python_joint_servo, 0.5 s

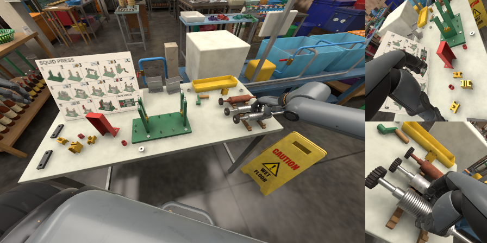R joints 78 83 -90 113 73 -36 33, 613 -237 871, 0 0 -100, 90 43 0, 34, tips 17 22 123, 26 72 124, 6 72 124, -15 72 121. L joints -43 69 79 95 113 -106 -47, 252 627 1054, 0 0 -100, -82 57 0, 96, tips 17 13 122, 29 -106 123, 6 -107 125, -18 -107 121. Torso joints 562. Base. Head 14 50. Camera 126 18 1312, 62 16 -77, 25 -97 0
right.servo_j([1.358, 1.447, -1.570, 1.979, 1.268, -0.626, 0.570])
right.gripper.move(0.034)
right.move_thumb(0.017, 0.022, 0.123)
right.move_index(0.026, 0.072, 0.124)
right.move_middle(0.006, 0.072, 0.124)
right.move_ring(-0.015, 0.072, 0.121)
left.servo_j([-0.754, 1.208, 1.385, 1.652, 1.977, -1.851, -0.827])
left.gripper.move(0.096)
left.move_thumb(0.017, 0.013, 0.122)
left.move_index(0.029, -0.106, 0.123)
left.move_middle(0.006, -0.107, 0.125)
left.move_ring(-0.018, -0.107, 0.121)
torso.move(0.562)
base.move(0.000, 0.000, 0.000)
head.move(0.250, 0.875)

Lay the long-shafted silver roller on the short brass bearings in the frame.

right.servo_j([1.554, 1.454, -1.502, 2.094, 1.380, -0.831, 0.661])
right.gripper.move(0.019)
right.move_thumb(0.022, 0.066, 0.104)
right.move_index(0.024, 0.045, 0.115)
right.move_middle(0.006, 0.058, 0.119)
right.move_ring(-0.015, 0.065, 0.120)
left.servo_j([-0.754, 1.205, 1.387, 1.650, 1.976, -1.852, -0.831])
